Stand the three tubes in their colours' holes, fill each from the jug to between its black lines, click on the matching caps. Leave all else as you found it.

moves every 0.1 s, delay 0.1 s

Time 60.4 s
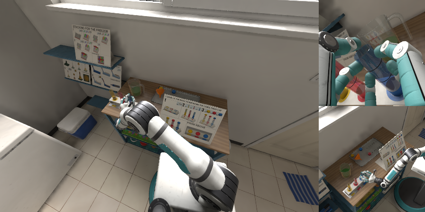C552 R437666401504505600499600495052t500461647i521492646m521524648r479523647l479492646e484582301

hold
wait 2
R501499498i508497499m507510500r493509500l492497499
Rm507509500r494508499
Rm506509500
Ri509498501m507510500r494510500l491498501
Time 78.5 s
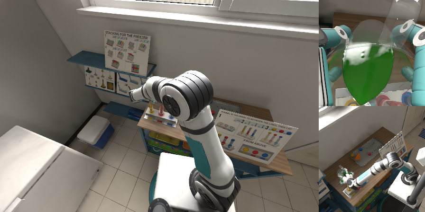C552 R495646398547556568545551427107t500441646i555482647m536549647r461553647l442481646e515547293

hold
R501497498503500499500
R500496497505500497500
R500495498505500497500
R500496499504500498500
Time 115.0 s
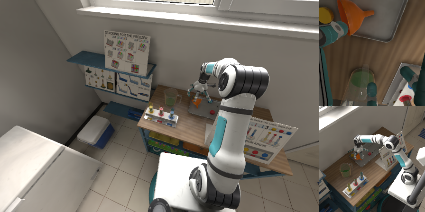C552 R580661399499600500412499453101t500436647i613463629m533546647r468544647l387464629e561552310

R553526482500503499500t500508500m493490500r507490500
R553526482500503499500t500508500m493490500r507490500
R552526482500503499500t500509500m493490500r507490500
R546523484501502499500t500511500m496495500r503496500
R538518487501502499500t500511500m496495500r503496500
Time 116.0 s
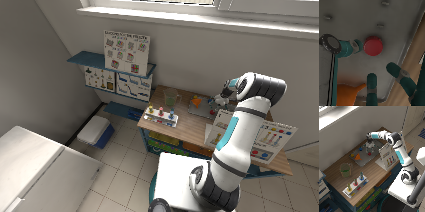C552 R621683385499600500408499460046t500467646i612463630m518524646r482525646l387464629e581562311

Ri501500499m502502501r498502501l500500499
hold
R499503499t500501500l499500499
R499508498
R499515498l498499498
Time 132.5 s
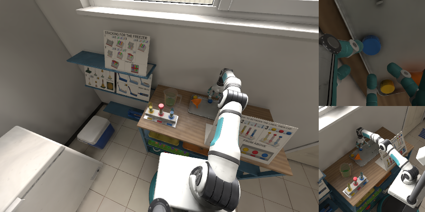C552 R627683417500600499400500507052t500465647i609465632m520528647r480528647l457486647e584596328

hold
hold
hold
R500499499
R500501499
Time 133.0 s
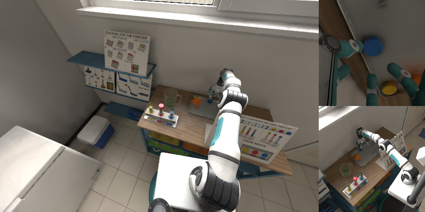C552 R627683418500600499400500507052t500465647i609465632m520528647r480528647l457486647e585596328

R499505498
R499512498501500501500
R498519498
R498523497
R498522498
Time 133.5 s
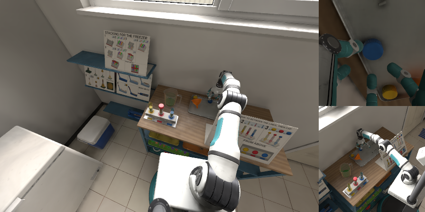C552 R627689417499600500400499507052t500465647i609465632m520528647r480528647l457486647e585598329

R499517499
R500511499
R500507498
R500503498
hold
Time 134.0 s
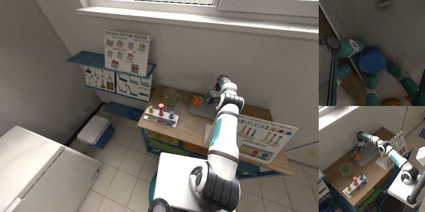C552 R626697417499600500400499507052t500465647i609465632m520528647r480528647l457486647e585602329

R500500499
hold
hold
hold
hold
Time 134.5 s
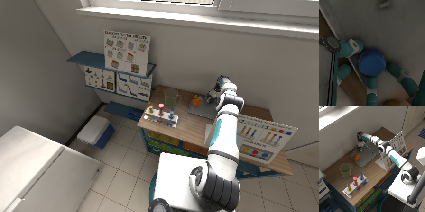C552 R626698417499600500400499507052t500465647i609465632m520528647r480528647l457486647e585603329

hold
R498499499
hold
hold
R500498498
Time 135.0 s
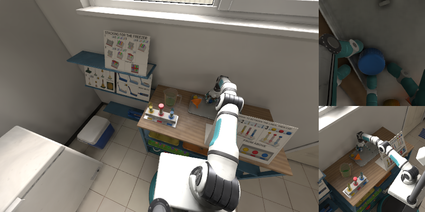C552 R626698417499600500400499507052t500465647i609465632m520528647r480528647l457486647e585603329

hold
Rt500510500m495493501r506492500
Rt500513502r505493501
Rt500520496m490486493r510486493
Rt500524490m490486492r510486492
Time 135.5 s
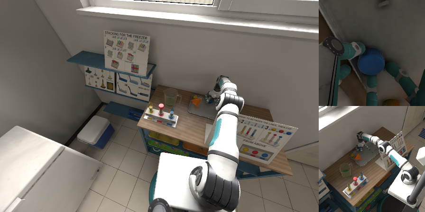C552 R626698417499600500400499507038t500474648i609465632m517523648r483523648l457486647e585602329

Rt500528485m490486492r510486492
Rm490486491r510486491
Rr510485491
Rt500524486r510483490
Rt500523487m490483490
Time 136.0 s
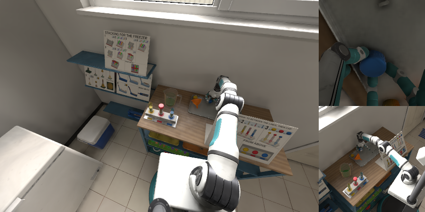C552 R626698417499600500400499507035t500479647i609465632m515523646r484524647l457486647e585602329

hold
hold
R500496499
R499491499
R497482497500499500500
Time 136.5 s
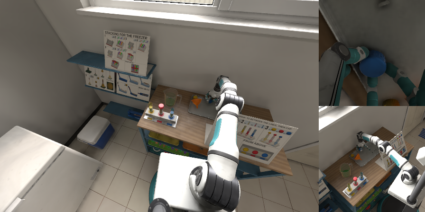C552 R626697417499600500400499507035t500479647i609465632m515523646r484524646l457486647e585601329

R493473495
R485466491499498500500
R475462486498497501500
R464464480497496501500
R455469475496495501500
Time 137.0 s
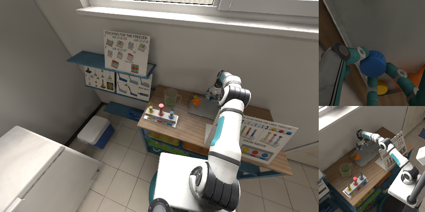C552 R617681413499600499400499503035t500479647i609465632m515523646r484524646l457486647e579580325

R449475472496493502500
R447479471496493502500
R447481471496492501500
R446481471497492501500
R445481470498491501500
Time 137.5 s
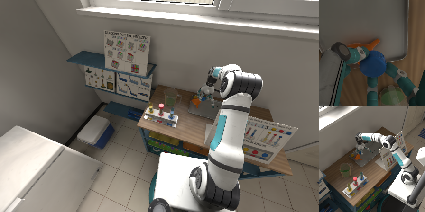C552 R592670400498600493400497491035t500479647i609465632m515523646r484524646l457486647e567561317

R445480469499490500500
R445480469499490500500
R446480470500490501500
R447481471501489501500
R447481471502488500500
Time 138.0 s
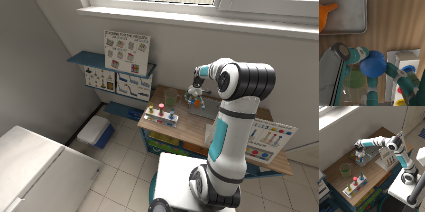C552 R559658383500600492404498471035t500479647i609465632m515523646r484524646l457486647e551542298

R447481470503488501500
R449480471503488501500
R455482474503489501500
R462485478503490501500
R474489485502493501500
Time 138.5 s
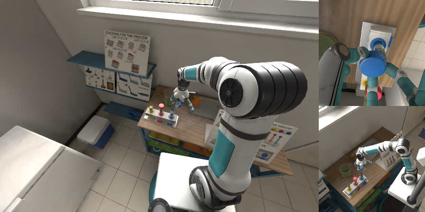C552 R533649370501600498412500453035t500479647i609465632m515523646r484524646l457486647e544535284

R486493491501496501500
R495497496
hold
R501499499500500501500
R501499499
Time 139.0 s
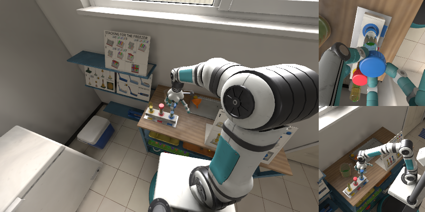C552 R525646366501600500416501446035t500479647i609465632m515523646r484524646l457486647e543533279

hold
hold
hold
hold
R502499499
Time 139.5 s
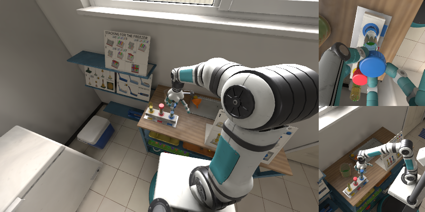C552 R525646366500600500416500446035t500479647i609465632m515523646r484524646l457486647e543533279

hold
hold
hold
R501505500501500500500
R501511501502500501500
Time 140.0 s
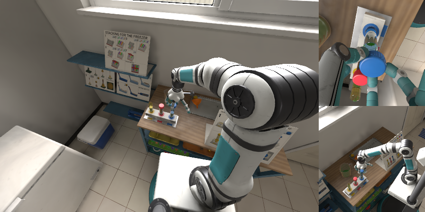C552 R526647366500600500416500446035t500479647i609465632m515523646r484524646l457486647e543533279

R501517500503500501500
R501519500503500501500
R501514500
R501508499
hold
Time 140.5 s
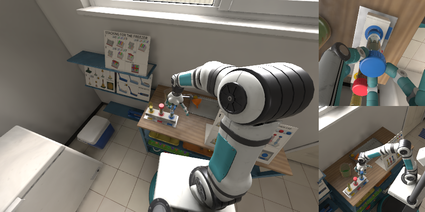C552 R526655367499600504416501446035t500479647i609465632m515523646r484524646l457486647e542534282

R501500498
hold
hold
R501501499
R501503499
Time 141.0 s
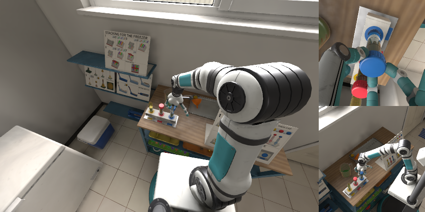C552 R526656367499600504416501446035t500479647i609465632m515523646r484524646l457486647e542534283

R501504499
R501505499
R501505499
R501504499
R501504499
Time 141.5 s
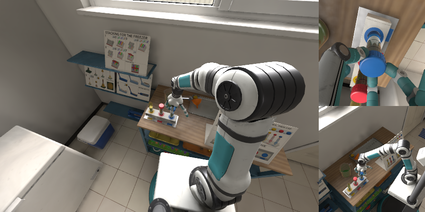C552 R526659367499600504416501446035t500479647i609465632m515523646r484524646l457486647e542535284

R501504498
R501505498
R501508498
R501509499
R501511498
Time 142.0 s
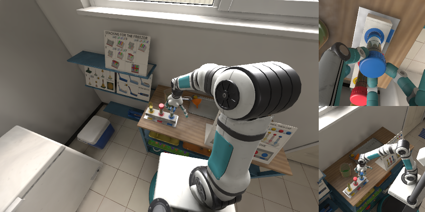C552 R526660367499600505416501446035t500479647i609465632m515523645r484524646l457486647e542535286

R501512498
R501499500500500500500
R502499499
hold
hold
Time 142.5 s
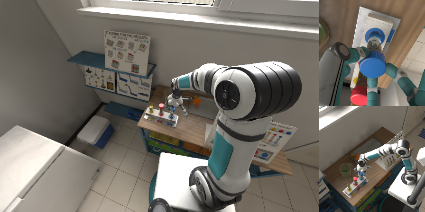C552 R526660367499600505416501446035t500479647i609465632m515523645r484523646l457486647e542535285

hold
hold
hold
R501498498
R501496498
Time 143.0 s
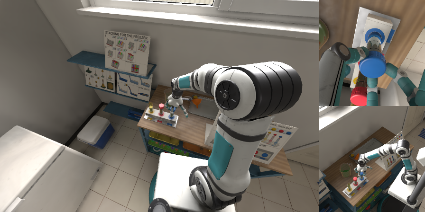C552 R526660367499600505416501446035t500479647i609465632m515523645r484523646l457486647e542535285

R501495498
R501495499
R501496499
hold
R501500499
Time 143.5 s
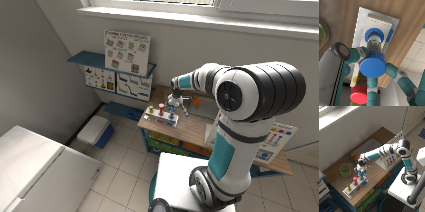C552 R526659367499600505416501446035t500479647i609465632m515523645r484523646l457486647e542535284

R501502499
hold
R500501498
hold
R501499499
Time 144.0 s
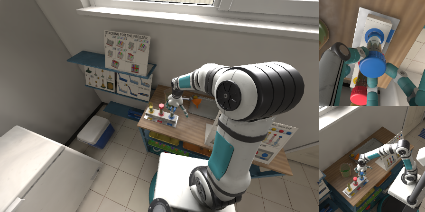C552 R526660367499600505416501446035t500479647i609465632m515523645r484523646l457486647e542535284

hold
hold
hold
hold
hold
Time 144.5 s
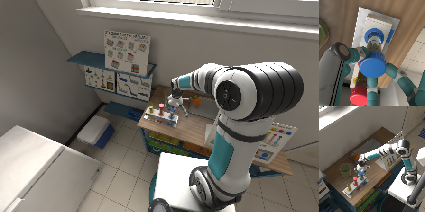C552 R526660367499600505416501446035t500479647i609465632m515523645r484523646l457486647e542535284

hold
hold
hold
hold
hold
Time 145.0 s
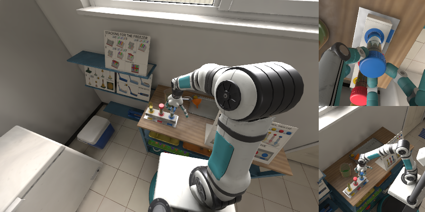C552 R526660367499600505416501446035t500479647i609465632m515523645r484523646l457486647e542535284

hold
hold
hold
hold
hold
